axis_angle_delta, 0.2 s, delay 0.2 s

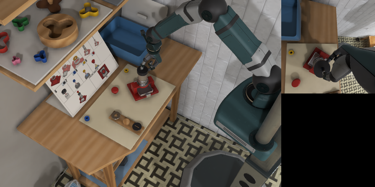R 600 120 186, 30 53 -79, -39 -70 -61, 19, tips 8 25 123, 15 75 125, 7 44 67. Base. Camera -164 872 1426, 43 -40 -81, -69 -72 -1

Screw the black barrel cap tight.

position: -0.2 0.5 -0.1; rotation: 0.00 0.01 -1.00 36.4; gripper: 1.5; thumb: 0.7 0.3 0.0; index: 0.0 -0.4 0.0; middle: 0.0 0.0 0.0
base: 0.0 0.0 0.0
